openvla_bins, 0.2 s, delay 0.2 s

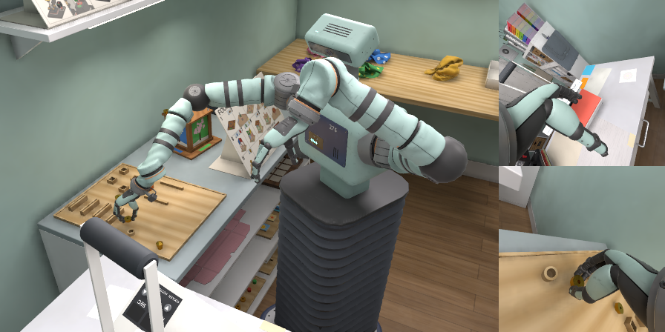R -403 174 1540, 0 83 55, -99 7 -11, 17, tips 12 25 104, 20 54 105, 5 55 105. L 53 4 945, 0 83 55, 83 -30 46, 81, tips 13 10 103, 18 -89 104, 3 -90 105. Base. Camera 1036, 0 -83 -55

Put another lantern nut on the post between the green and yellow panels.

144 98 152 128 139 135 7 128 128 128 128 128 128 128 128 128 128 128 128 128 128 128 255 128 128 128 128 128 128 128 128 128 128 128 128
